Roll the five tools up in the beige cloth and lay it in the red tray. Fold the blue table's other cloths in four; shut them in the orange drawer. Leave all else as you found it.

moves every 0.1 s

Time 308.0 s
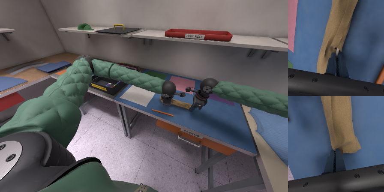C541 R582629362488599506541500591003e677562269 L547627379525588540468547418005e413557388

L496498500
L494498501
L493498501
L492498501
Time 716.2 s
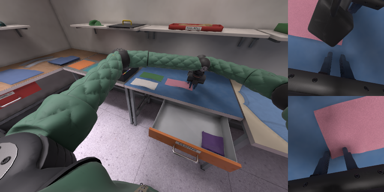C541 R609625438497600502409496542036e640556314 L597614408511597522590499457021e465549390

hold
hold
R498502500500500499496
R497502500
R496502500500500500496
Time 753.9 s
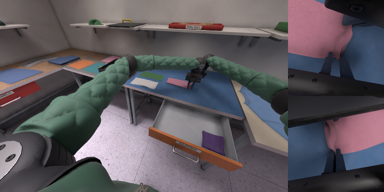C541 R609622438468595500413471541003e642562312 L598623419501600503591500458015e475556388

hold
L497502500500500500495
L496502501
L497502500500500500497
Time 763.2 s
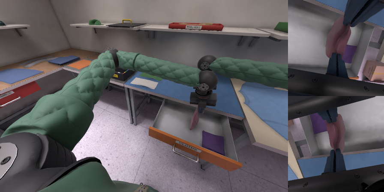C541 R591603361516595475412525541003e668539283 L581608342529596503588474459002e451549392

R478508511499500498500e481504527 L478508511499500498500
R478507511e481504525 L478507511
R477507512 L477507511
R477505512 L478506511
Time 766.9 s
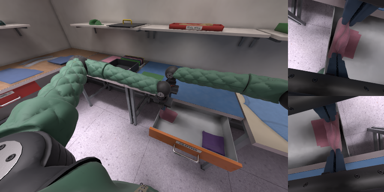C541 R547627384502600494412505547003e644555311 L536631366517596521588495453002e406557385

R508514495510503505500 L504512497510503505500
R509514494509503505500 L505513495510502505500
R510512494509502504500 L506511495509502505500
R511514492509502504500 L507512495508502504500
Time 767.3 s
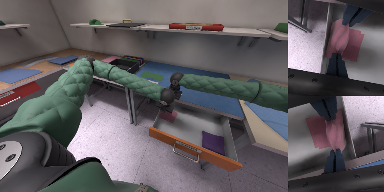C541 R551633382496600507414493550003e652560304 L538636364511594533586507450002e415557388

R511513492508502504500e517512482 L508512495508502504500
R511513492507502503500 L508512495507502503500
R512514492507502502500 L509512494507502503500e524505505
R511513493506502502500 L508511495506501503500
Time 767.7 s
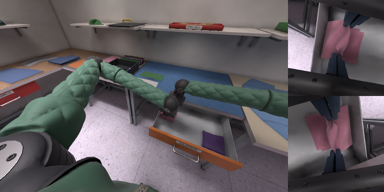C541 R555639379492598518416484552003e659563296 L541642363508590542584516449002e425559390

R511511493505501502500 L508509495505501502500
R507508495504501502500 L505507496503501501500
R505505496503501501500 L503504497502501501500
hold
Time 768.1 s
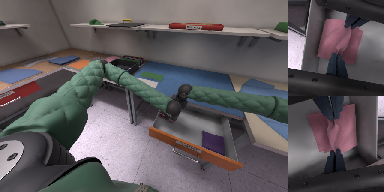C541 R558642378490597523417479552003e662567291 L543645362507589546583520448002e431561391

R501499499
hold
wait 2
R501501499 L501500499
R502504498500500499500 L502502498499500500500
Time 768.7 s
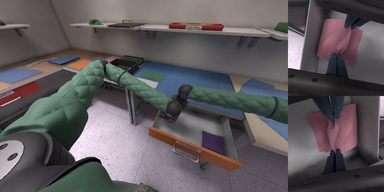C541 R558643378491597523417480552003e663567291 L543645362507589546583520448002e432561391

R503506497499500498500 L503505496498500499500
R503507497499500498500 L504506496498500498500
R504509496499500498500 L505507495498499498500
R504509496499500498500 L505506495498499499500
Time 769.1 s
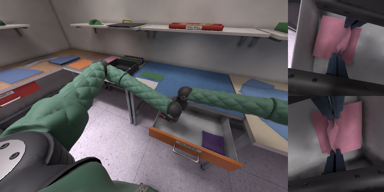C541 R560647376493597521416483552003e663568291 L545648360509590543584517449002e432564390

R504508496498500498500 L504506495498500499500
R503507497498500498500 L503505496498500499500
R502505498 L502503497498500499500
R501503498500500499500 L502502498
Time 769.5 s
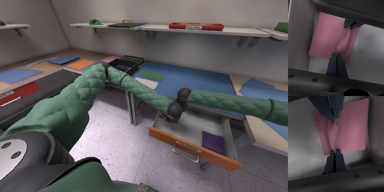C541 R561650376495598519416486552003e662569291 L547650359510591540584514448002e433567390

hold
hold
R500499499
hold
hold
hold
hold
L499499499
R499499499
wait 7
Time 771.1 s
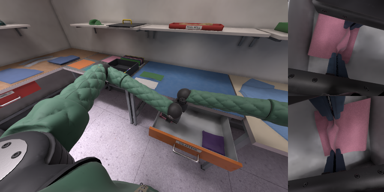C541 R561650375496598519416486552003e662569291 L547651359510591540584514448002e433567390

R502498498500500500510 L502499498500500500510
R505498497500500500520 L504499497500500500516e506499501
R506499496 L504498496
R505499496500500500513 L504498497500500500512
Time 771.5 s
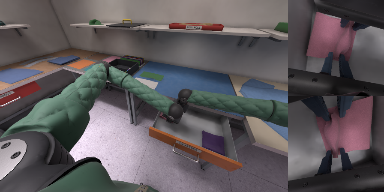C541 R563650374496598519416486552030e663569290 L548651358510591540584514448024e435566391

R505499496 L504499497
R504497497 L503498497
R502493497 L501493496
R500487496 L499488494
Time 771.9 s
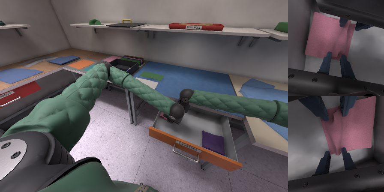C541 R564649373496598519416486552031e664569288 L549649357510591540584514448024e436567391

R500483496 L498484493
R500481496 L498483492
R500482496 L498484493
R501485497 L498486494
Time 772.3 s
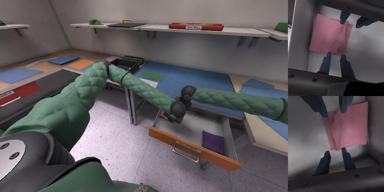C541 R565642372496598519416486552031e666565287 L548643354510591540584514448024e436564391

R501491498 L499491496e502496500
Le502498500
hold
L499499499
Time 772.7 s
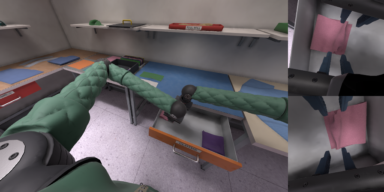C541 R565641372496598519416486552031e666565287 L548642354510591540584514448024e436563391

R499499499500500499497 L499499499500500500497
R498501500499500498500 L499500501499500499500
R497504502498500498500 L499503503498500498500
R496507504497500497495 L499505506496500496496
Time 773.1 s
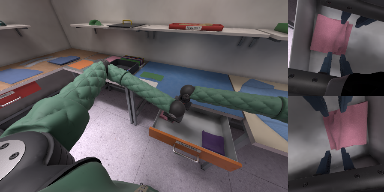C541 R564643373498598517416489553023e665565289 L548643355512592538585511448017e435564391

R495509504496500495500 L499507507495500495495
R495511504496500495500 L499509507495500496500
R498512504497500497500e489503513 L500512506496500497500
R500513502 L501514504
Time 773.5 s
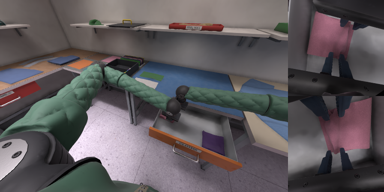C541 R563648374504599512415497553023e660565294 L548648358516593532585503447016e428567390

R501513501 L501514503e501508499
R500510500500500500497 L501511501
R500507500 L501507501
R500503500 L500503500
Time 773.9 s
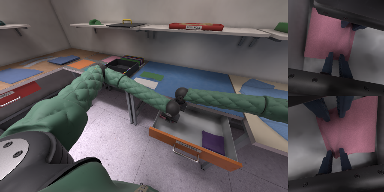C541 R563652375504599512415497553020e659567295 L548652359517593532585503447016e428569389

hold
hold
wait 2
R500498498501500500496 L501502499500500501504
R501498498 L501502498500500501509
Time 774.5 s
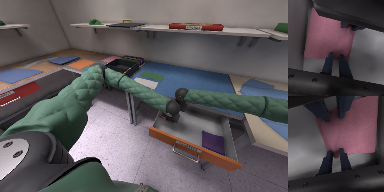C541 R563652375504599513415496553020e660567295 L549652359517593532585503447018e428569390

R502498498500500500500 L502502498
R502498498500500500496 L502502498500500500505
R502499498 L502502498
R502499498500500500497 L502502497
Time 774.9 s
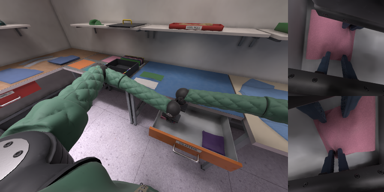C541 R564652374504599513415496553007e660567294 L550652358517593532585502447030e429570390

hold
R501498498500500500497
L500502499
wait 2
R501498499
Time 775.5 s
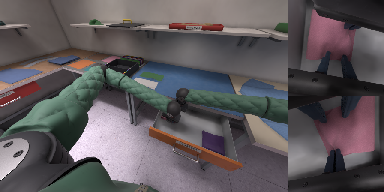C541 R565652374504599512415497553002e660567294 L550652358517593532585502447030e429570390

R503497498
R504497497
R503498497500500500510
R503498497 L500500499
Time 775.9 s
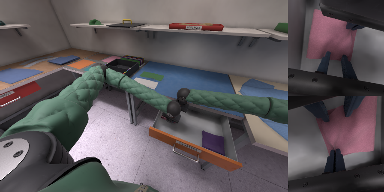C541 R566651373504599512415497553002e661567293 L550652358517593532585502447030e429570390

R504498497500500500520 L500498499
R504496496 L499494497
R503492496 L497489495
R501484496 L496482493
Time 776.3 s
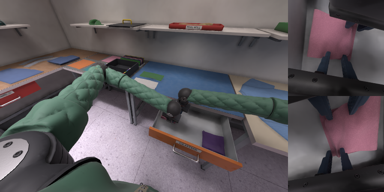C541 R567650372504599512415497553022e663566291 L549650357517593532585503447030e429569390

R499477495 L496478491e500489501
R499474495 L496477491e501487501
R500476496500500500503 L497480493
R499485498 L498488496
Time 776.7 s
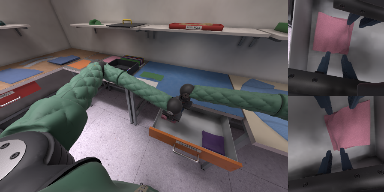C541 R567641370504599512415496553022e664561290 L548641354517593532585503447030e429564390

R499494499
hold
L500499499
hold
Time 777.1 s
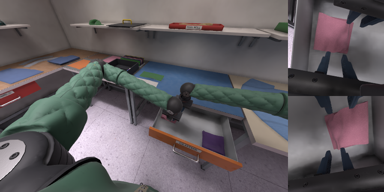C541 R567640370503599512415496553025e664561290 L548640353517593532585503447030e428563390

hold
hold
R498491501 L498491500
R495482502500499500500 L497483500500499500500
R492471503499498500500 L495473500500498500500
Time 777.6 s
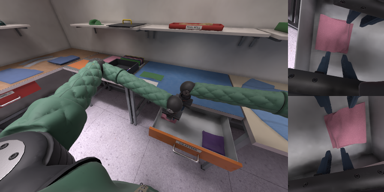C541 R566636371503599512415496552025e664559290 L547637354516593532585503448030e427562390

R491467504499497500500e494484509 L494469499500498501500e496482500
R491465506 L494466500500498501500
R490466508499498500500 L494467502499497500500
R488473513499498501500 L492472505
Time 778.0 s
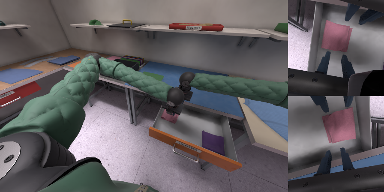C541 R562623374503599511413497549025e661552294 L545624354515594532587503451030e425554390

R486478519499498501503 L490475510499498501500
R486484524498498501500 L488480517499498501500
R484487529498498501500 L486484522499499501500e474491495
R484490530498499501500 L485489525498499500500e474495493
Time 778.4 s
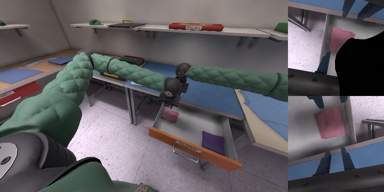C541 R556616384501600508412497547028e654549302 L540616361513594530588503453030e416549388

R484490530499499501500e476499523 L485489526498499500500e473496493
R483490531499499501500e474500524 L485489528498499500500
R484490531499499501500e472501524 L485490527499499501500
R485493531498499501503e472504523 L485492527499498501500
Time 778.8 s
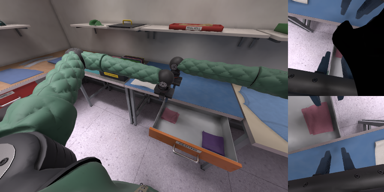C541 R549612397499600506411497546028e644548311 L533612373513595528589502454030e405547385

R486495532499499501500e472506522 L485493527
R485494533500499501500e469503523 L486491529499499500500
R486499532500499501500 L486496528498499500500e483503494
R486499533e467508522 L487497530498499500500
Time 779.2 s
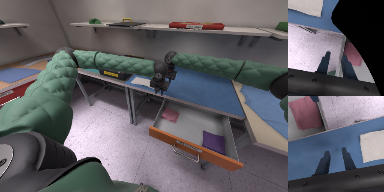C541 R543610411498600503410497544031e633547319 L527609385512596526589501455030e396546381

R487497533500499500500 L487496530499499500500e487500495
R486502533499499500500e462513522 L487501529499499501500
R487497534500499501500e462510521 L487496530499499500500e492498496
R487505531500499501500e462515521 L487502529498499500500e491504496
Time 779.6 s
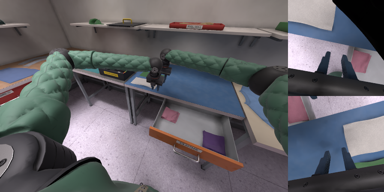C541 R537610426497600502410497543031e620548327 L521609398511597523590500457030e390546378

R488503531e461510519 L488498529499499500500
R489510526e462515518 L489505525499499501500
R492512522500500500500e466513514 L492504522
R495510515e473512510 L496504516
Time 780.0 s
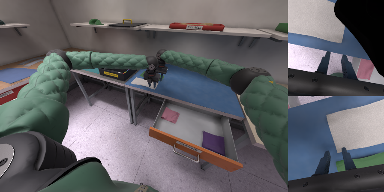C541 R533615438497600501410497543031e607552332 L517612409510597522591500458030e388547377

R496507509 L498503510
R499503504 L499501504
hold
hold
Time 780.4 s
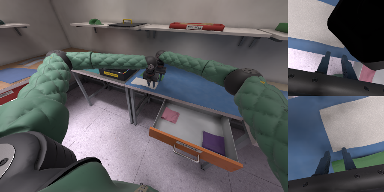C541 R532617441497600501410497543031e604553334 L516613412510597522591500458030e387548377

hold
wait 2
L502498499
R501498498
hold
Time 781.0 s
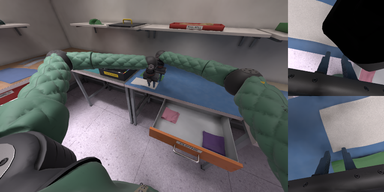C541 R532617440497600501410497543031e604553334 L517613412510597522591500458030e388548377

hold
hold
R499501499
R499505498
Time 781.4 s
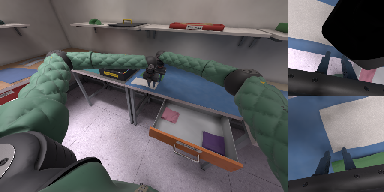C541 R532618441497600501410497543031e604554334 L517613412510597522591500458030e387548377

R499509498
R499510498
R499510498
R499508498
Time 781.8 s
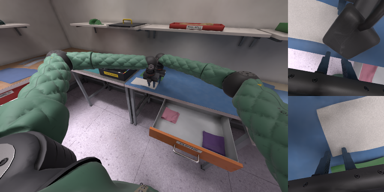C541 R531623440497600501410496543031e604557334 L517613412510597522591500458030e387548377

R499506499
R499504499
R500503498
hold
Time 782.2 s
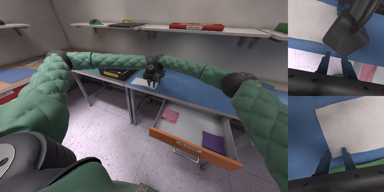C541 R531624441497600502410496543031e603558334 L517613413510597522591500458030e388548377

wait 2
R499503499500499500496
R498503500
R498503500500500500500
R497503500500500500496
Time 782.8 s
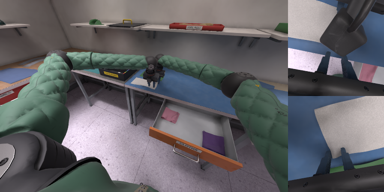C541 R530624441497600502409496542027e603558335 L517613413510597522591500458030e388548377

R498503499500500500496
R498503499500500500496
R499503499500500500496
hold
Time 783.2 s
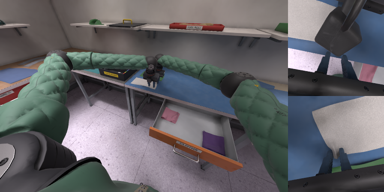C541 R530624441496600502410496542019e602558335 L517613413510597522591500458030e388548377

hold
R500503499500500500496
R499503499
R499503499499500499496
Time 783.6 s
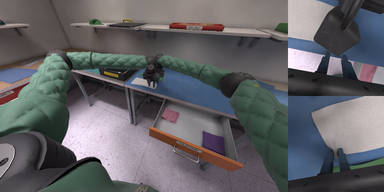C541 R529624442496600502410496542015e602558335 L517613413510597522591500458030e388548377

R499503499
R499503499500500500497
R499503499
R499503499500500500497
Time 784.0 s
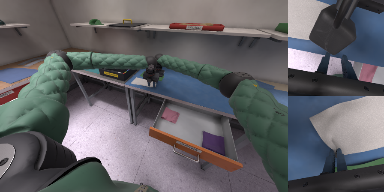C541 R529624442496600502409496542007e601558335 L517613413510597522591500458030e388548377

hold
hold
hold
hold
R499501499500500502505 L502500500499500501500
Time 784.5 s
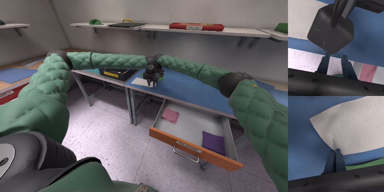C541 R529624442497600502410496542003e600558335 L517613413510597522591500458030e388548377

R500500499500500504500e497506500 L504502502498500502500
R501498499500500506500 L506504504496500503500
R502496498500499509500 L506504505496500503500
R502494498500499511500 L505503505496500504500
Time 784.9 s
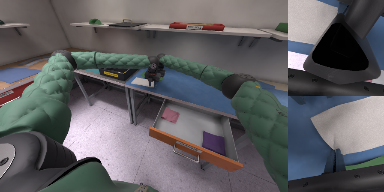C541 R529623441486599501410487542003e604559333 L519615415506598517591501458030e392548379

R502494498500499511500 L505502504495500504500
R500495498500499511500 L505501504495500503500
R501497498500499510500 L504502505495500503500
R501497498500499508500 L504502505495500503500
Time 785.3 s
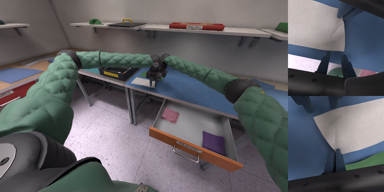C541 R529622441472596501412474541003e609564331 L520617417501600509590503458030e397548381

R501498498500500505500 L504501504496499503500
R500498498500500503500 L503500502498500502500
L502500501498500502500
hold
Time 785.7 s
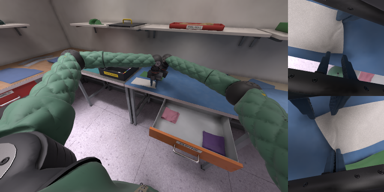C541 R529622441468595500413471540003e610566330 L521618418498600505591504458030e401549383

hold
hold
L502499500
L505500502
R501499499 L507502502
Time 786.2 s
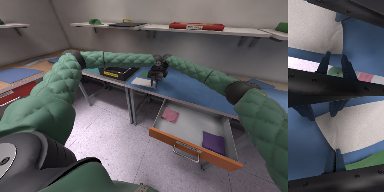C541 R529622441468595500413471540003e610566330 L522618419498600505591504458030e402549383

L507504502
L504507500
L502508499e506504502
Re490500505 L500508499
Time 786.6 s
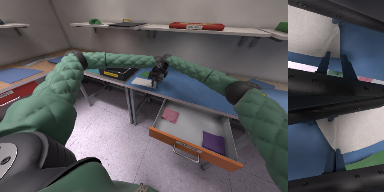C541 R529621441468595500413471541003e610566330 L524621420498600505591504458030e404549384

L500507499
L500505499
L501505498
L501503499
